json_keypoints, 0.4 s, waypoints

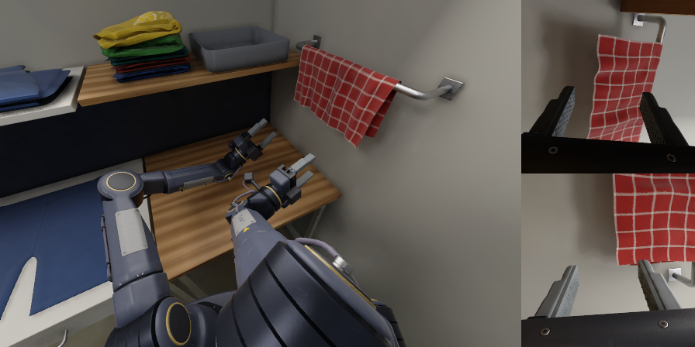R 413 -131 1018, 63 -77 14, -5 14 99, 60. L 629 -26 996, 42 -74 53, -21 49 85, 66. Base. Head 0 47. Camera 52 1 1383, 68 0 -73, 0 -100 0
{"right": {"points": [337.7, -39.0, 1001.5, 415.2, -136.4, 979.0, 411.1, -125.3, 1057.8]}, "left": {"points": [579.3, 62.6, 932.8, 620.2, -5.1, 1032.8, 638.6, -47.0, 959.5]}, "base": [0.0, 0.0, 0.000], "head": [0.002, 0.821]}

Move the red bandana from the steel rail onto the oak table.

{"right": {"points": [369.0, -95.9, 947.4, 437.6, -196.8, 980.5, 417.5, -157.3, 1046.8]}, "left": {"points": [610.7, 9.5, 929.5, 651.3, -41.0, 1038.8, 674.5, -90.2, 975.6]}, "base": [0.1, 0.0, 0.000]}
